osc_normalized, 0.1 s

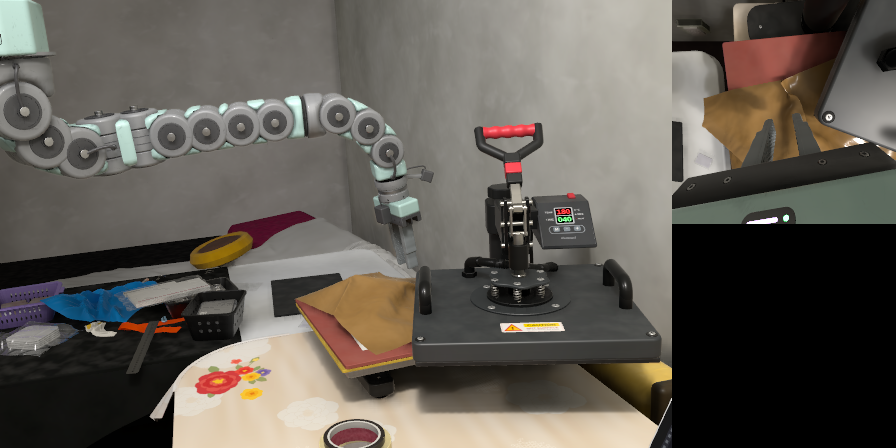R 831 73 938, 15 5 -99, 24 -97 -1, 28. Base. Camera 422 -1310 1382, 18 95 -24, 98 -20 -8

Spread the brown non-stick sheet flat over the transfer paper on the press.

[-0.038, -0.006, 0.006, -0.005, 0.021, -0.055, -0.23, 0.000, 0.000, 0.000]
